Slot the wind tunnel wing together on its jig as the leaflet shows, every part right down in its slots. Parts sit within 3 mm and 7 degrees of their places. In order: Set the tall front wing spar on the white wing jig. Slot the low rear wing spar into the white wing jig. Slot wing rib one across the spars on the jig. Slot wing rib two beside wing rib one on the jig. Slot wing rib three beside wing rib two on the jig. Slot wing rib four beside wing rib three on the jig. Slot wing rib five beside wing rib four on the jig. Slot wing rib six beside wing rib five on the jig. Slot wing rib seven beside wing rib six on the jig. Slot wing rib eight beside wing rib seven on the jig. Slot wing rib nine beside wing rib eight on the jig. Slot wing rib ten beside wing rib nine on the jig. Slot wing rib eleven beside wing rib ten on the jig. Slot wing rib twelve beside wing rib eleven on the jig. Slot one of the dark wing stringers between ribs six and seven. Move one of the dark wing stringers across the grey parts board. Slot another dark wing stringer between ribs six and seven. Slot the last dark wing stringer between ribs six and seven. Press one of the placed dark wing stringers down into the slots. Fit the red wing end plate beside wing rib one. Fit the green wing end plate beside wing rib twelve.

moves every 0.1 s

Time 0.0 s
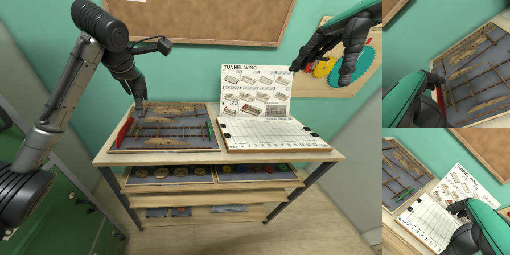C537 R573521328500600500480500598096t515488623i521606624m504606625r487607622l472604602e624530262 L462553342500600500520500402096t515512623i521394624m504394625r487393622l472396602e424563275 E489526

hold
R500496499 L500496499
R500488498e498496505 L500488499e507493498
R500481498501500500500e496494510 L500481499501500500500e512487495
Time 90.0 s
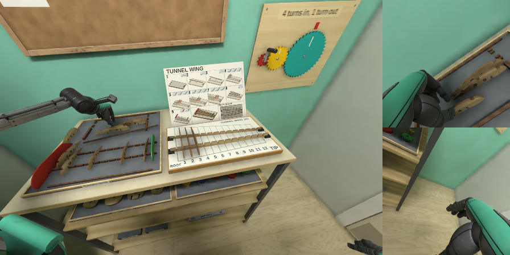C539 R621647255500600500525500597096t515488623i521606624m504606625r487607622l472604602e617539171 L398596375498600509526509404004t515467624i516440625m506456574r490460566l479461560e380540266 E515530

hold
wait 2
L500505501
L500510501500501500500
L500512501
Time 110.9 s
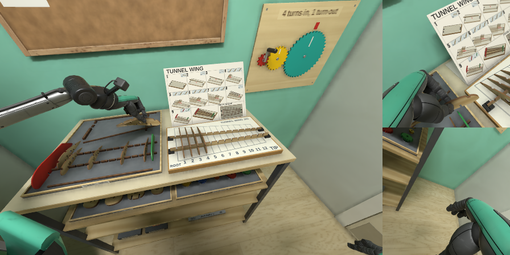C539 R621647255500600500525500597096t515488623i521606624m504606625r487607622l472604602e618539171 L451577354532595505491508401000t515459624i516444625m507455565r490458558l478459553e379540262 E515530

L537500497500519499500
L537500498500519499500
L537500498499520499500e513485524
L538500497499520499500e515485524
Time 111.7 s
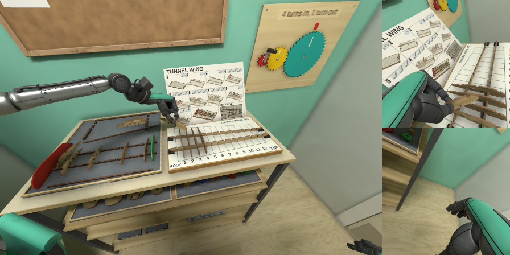C539 R621647255500600500525500597096t515488623i521606624m504606625r487607622l472604602e617539171 L482577351530594486439508421000t515459624i516444625m507455565r490458558l478459553e391530282 E515530

L538499497499520498500
L538500497500520498500
L538500497500519499500e529499525
L538500497500519499500e533499525
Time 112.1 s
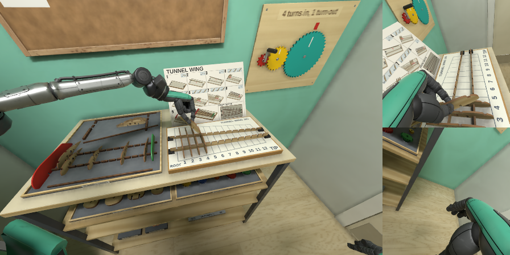C539 R621647255500600500525500597096t515488623i521606624m504606625r487607622l472604602e618539171 L498577350526594476419508441000t515459624i516444625m507455565r490458558l478459553e402529293 E515530

L538500496500520499500
L537503496500519499500
L530517497500515499500
L522529498500511499500
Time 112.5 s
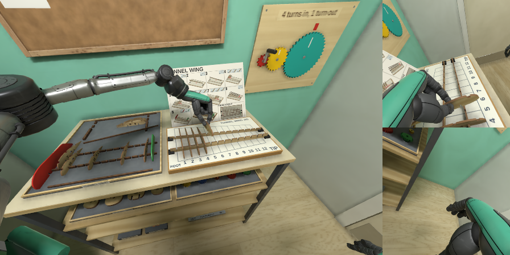C539 R621647255500600500525500597096t515488623i521606624m504606625r487607622l472604602e617540172 L512580349520593470407509464000t515459624i516444625m507455565r490458558l478459553e416532303 E515530

L511532499500506500500
L503525500e505509503
L499513500e501503501
L499505500e501501501
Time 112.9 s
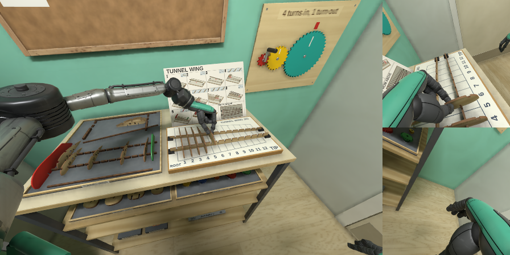C539 R621647255500600500525500597096t515488623i521606624m504606625r487607622l472604602e617539171 L515590348519593469405509470000t515459624i516444625m507455565r490458558l478459553e420536305 E515530

Le500499500
hold
L500499500
hold
hold
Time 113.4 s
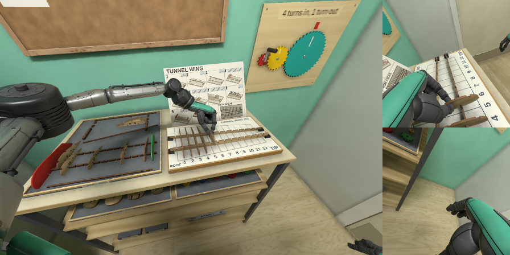C539 R621647255500600500525500597096t515488623i521606624m504606625r487607622l472604602e617539171 L515590348519593469405509469000t515459624i516444625m507455565r490458558l478459553e420536305 E515530

hold
L500501500500501501500
L500503500
L500503500500501501500
L500503500500501501500
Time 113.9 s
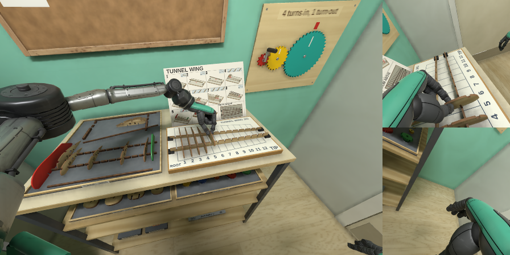C539 R621647255500600500525500597096t515488623i521606624m504606625r487607622l472604602e617539171 L515591349517593469405508470000t515459624i516444625m507455565r490458558l478459553e421536305 E515530

L500504500
L500505499501500501500
L500505498502500501500
L500504498504500501500
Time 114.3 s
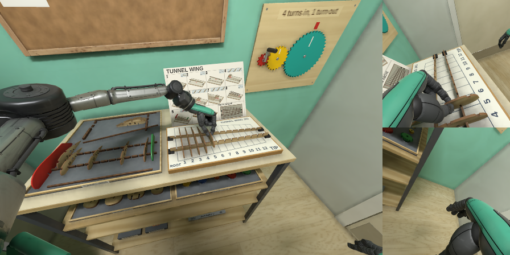C539 R621647255500600500525500597096t515488623i521606624m504606625r487607622l472604602e617539171 L515593348516594470405507471000t515459624i516444625m507455565r490458558l478459553e421537305 E515530

L501504498505500501500
L501504498506500501500
L500504497505500500500
L500504498504500500500
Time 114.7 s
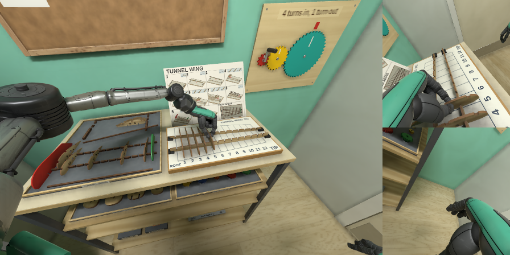C539 R621647255500600500525500597096t515488623i521606624m504606625r487607622l472604602e617539171 L515595348515596477404508472000t515459624i516444625m507455565r490458558l478459553e419536304 E515530

L499505499
L500505500
L500505500
L500503500
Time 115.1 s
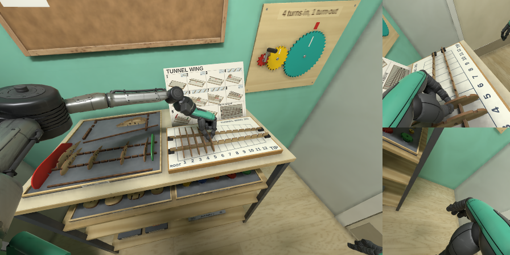C539 R621647255500600500525500597096t515488623i521606624m504606625r487607622l472604602e617539171 L515597348515597479404508472000t515459624i516444625m507455565r490458558l478459553e419537304 E515530

hold
L500501500
hold
hold
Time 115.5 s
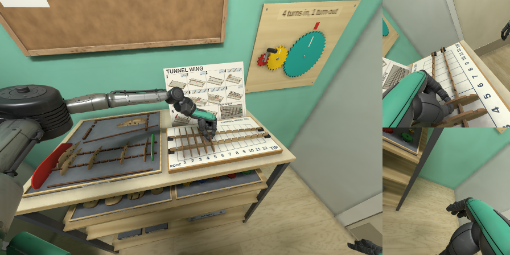C539 R621647255500600500525500597096t515488623i521606624m504606625r487607622l472604602e617539171 L515598348515597479404508472000t515459624i516445625m507455565r490458558l478459553e419537305 E515530

Lt500497499i501504499
Lt500499500i500499500
Lt500501500
Lt500502500i499498500
Lt500502500i499498500
Lt500503500i499497500
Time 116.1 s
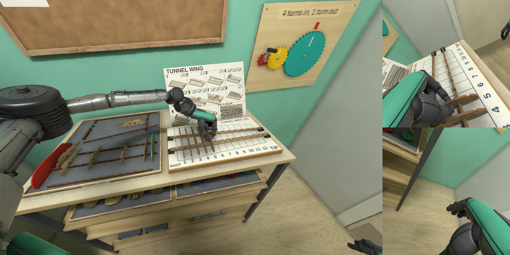C539 R621647255500600500525500597096t515488623i521606624m504606625r487607622l472604602e617539171 L515598348515597479404508472000t515462625i516442626m507455565r490458558l478459553e419537304 E515530

Lt500506500i499496500m500500502r500500502l500501502
Li500498500l501502503
Lm500502505r500501506l501501505
Lm500501504
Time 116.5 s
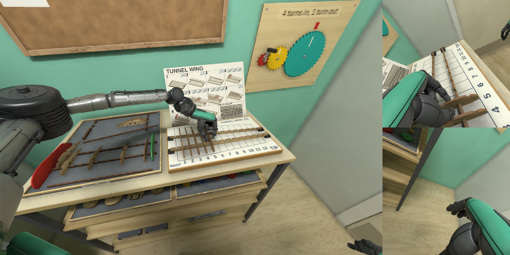C539 R621647255500600500525500597096t515488623i521606624m504606625r487607622l472604602e617539171 L515598348515597479404508472004t515467625i516439626m507456568r490459562l479461556e419537304 E515530

Lr500501505l500500504
Lm500500502r500500502l500500502
L501500500m499500502r500500502
hold
L501494500m500500502
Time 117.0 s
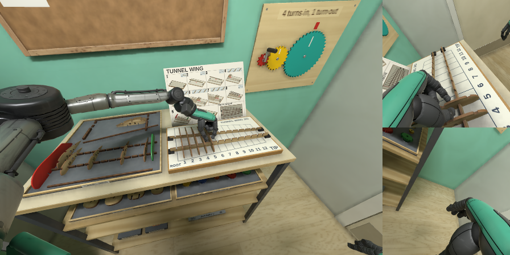C539 R621647255500600500525500597096t515488623i521606624m504606625r487607622l472604602e617539171 L515598348515597479404508472004t515467625i516439626m506457571r490460566l478461559e420537305 E515530

L500482500m500500502
L494472503500497501500m500500502e494485496
L485468508500493502500m500500502e488479492
L474474513500488503500
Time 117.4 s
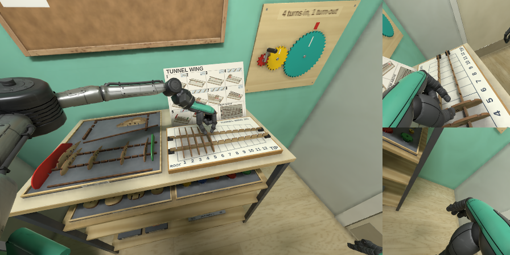C539 R621647255500600500525500597096t515488623i521606624m504606625r487607622l472604602e617539171 L513589349514597479406507467004t515467625i516440626m506457574r490460566l478461559e417532303 E515530

L466487518499483504500
L462496520499481504500
L461499521499481504500e482490488
L461500521500481505500
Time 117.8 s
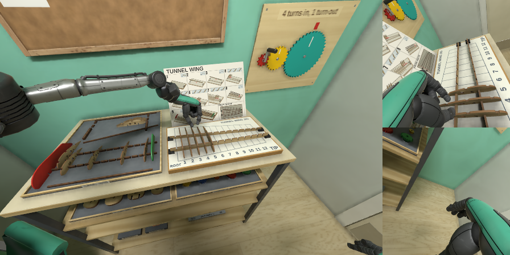C539 R621647255500600500525500597096t515488623i521606624m504606625r487607622l472604602e618539171 L498585357514597482417502445004t515467625i516440626m506457574r490460566l478461559e409528298 E515530

L462499521500481505500
L462499521499481505500
L461499521499480505500
L461500522500480505500e492493492
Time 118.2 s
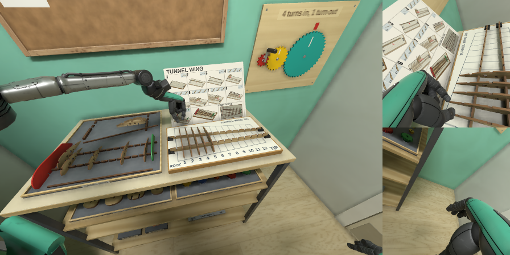C539 R621647255500600500525500597096t515488623i521606624m504606625r487607622l472604602e617539171 L484585364513598484432496426004t515467625i516440626m506457574r490460566l478461559e404525294 E515530

L461499521500481505500
L462499521500481505500e494499495
L461500521499481505500e495503497
L461499521500481505500
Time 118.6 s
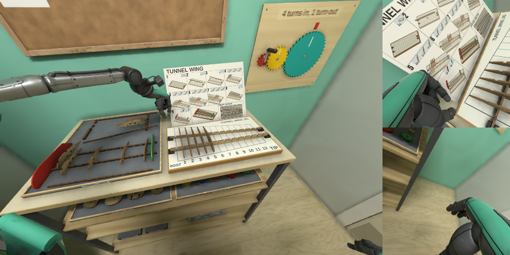C539 R621647255500600500525500597096t515488623i521606624m504606625r487607622l472604602e617539171 L466585374510598486459492409004t515467625i516440626m506457574r490460566l478461559e401525291 E515530

L462499521500481505500
L462500521500481505500e499503500
L462500521499481505500
L461500521499480505500
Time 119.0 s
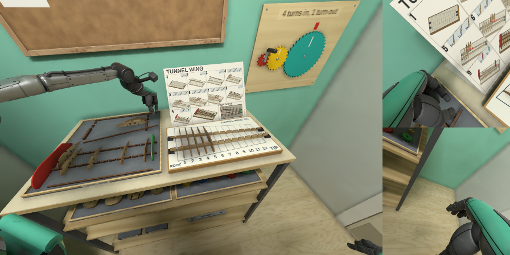C539 R621647255500600500525500597096t515488623i521606624m504606625r487607622l472604602e617539171 L449585383507599488486489402004t515467625i516440626m506457574r490460566l478461559e401525291 E515530

L462499521500480505500
L462499521500481505500
L463499521500481505500
L466507519500483505500
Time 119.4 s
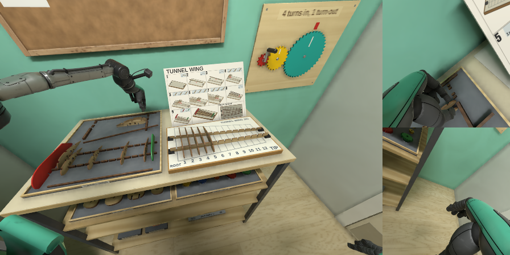C539 R621647255500600500525500597096t515488623i521606624m504606625r487607622l472604602e617539171 L435585390505599488511488401004t515467625i516440626m506457574r490460566l478461559e404525294 E515530

L472521516500486504500
L481529510500490503500
L492528505
L498519501
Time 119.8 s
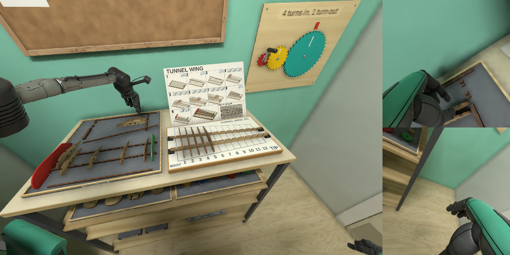C539 R621647255500600500525500597096t515488623i521606624m504606625r487607622l472604602e617539171 L425595395502599488529488405004t515467625i516440626m506457574r490460566l478461559e407529297 E515530

L500509500
hold
hold
L500507500
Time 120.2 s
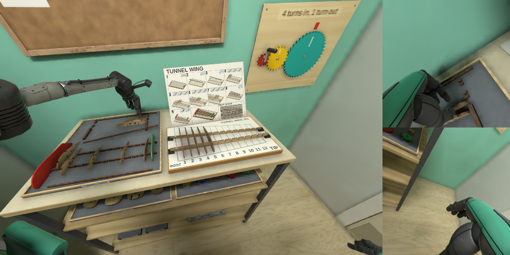C539 R621647255500600500525500597096t515488623i521606624m504606625r487607622l472604602e617539171 L425597396502599489529488405004t515467625i516440626m506457574r490460566l478461559e407530297 E515530

L499514501
L499515501
L500511501501501500500
hold
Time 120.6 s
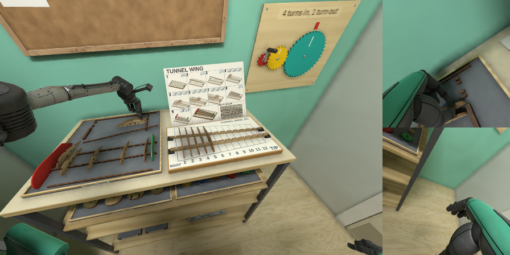C539 R621647255500600500525500597096t515488623i521606624m504606625r487607622l472604602e617539171 L424602396502599489529489405004t515467625i516440626m506457574r490460566l478461559e408532298 E515530

L500502499
hold
hold
hold
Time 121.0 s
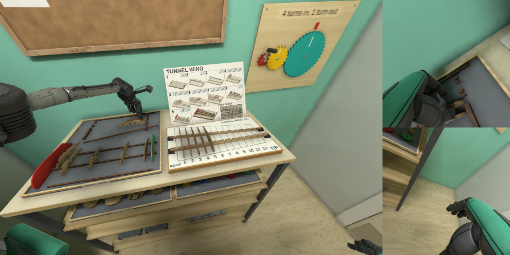C539 R621647255500600500525500597096t515488623i521606624m504606625r487607622l472604602e617539171 L424603396502599489528489405004t515467625i516440626m506457574r490460566l478461559e408532298 E515530

Lt500496500i500503500
Lt500494500i500505500
Li500505500
Lt500494500i501506500
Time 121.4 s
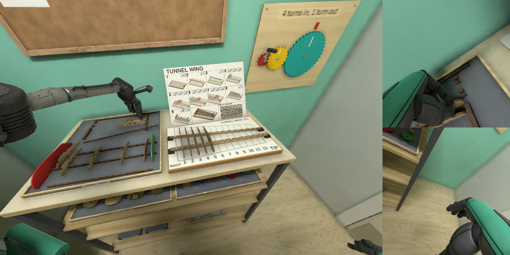C539 R621647255500600500525500597096t515488623i521606624m504606625r487607622l472604602e617539171 L424603396502599489528489405000t515462625i516443626m506457574r490460566l478461559e408532298 E515530

Lt500495500i501506500
Lt500497499i500504499
Lt501493497i501508497m500500497r500500497l501500498
Li501506497
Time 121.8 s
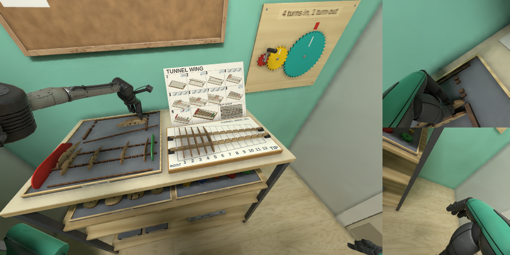C539 R621647255500600500525500597096t515488623i521606624m504606625r487607622l472604602e617539171 L424603396502599489528489405000t515462625i516448626m506457574r490460566l479461559e408532298 E515530

Lt501486496i501507497m500500497l501500497
L500498500t501487497m500500497r500500497
L500491500m500500497l500500498
L500483500
